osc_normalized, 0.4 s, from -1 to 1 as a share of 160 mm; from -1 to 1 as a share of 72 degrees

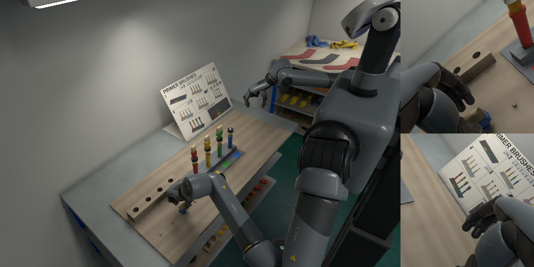R 476 -311 174, 1 0 -100, 94 35 0, 55, tips 16 10 124, 27 82 124, 6 82 124, -13 40 67. L 471 299 71, 0 -1 -100, -99 10 0, 27, tips 17 -25 123, 25 -69 125, 6 -68 125, -13 -40 67. Camera 38 711 875, 48 -61 -63, -81 -58 -6

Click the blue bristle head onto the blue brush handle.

[0.000, 0.000, 0.000, 0.000, 0.000, 0.000, -0.15, 0.000, 0.000, 0.000, 0.000, 0.000, 0.000, 0.000, 0.000, 0.000, 0.000, 0.000, 0.000, 0.003, -0.001, -0.147, 0.004, -0.003, 0.007, 0.63, -0.001, -0.028, 0.000, -0.002, 0.024, -0.003, 0.000, 0.034, 0.000, 0.001, 0.004, 0.006]
